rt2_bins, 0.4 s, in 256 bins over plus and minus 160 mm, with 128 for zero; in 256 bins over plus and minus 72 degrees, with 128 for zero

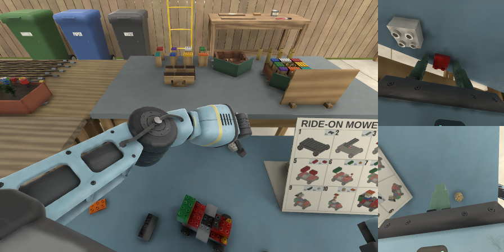R 359 -281 862, 0 -1 -100, -98 -20 0, 0. L 694 81 758, 39 34 -86, -67 74 0, 55. Base. Head 20 43. Camera 199 28 1297, 69 25 -68, 34 -94 0

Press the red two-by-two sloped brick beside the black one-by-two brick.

0 128 128 128 128 128 128 253 128 128 128 128 128 128 221 128 128 128 128 128
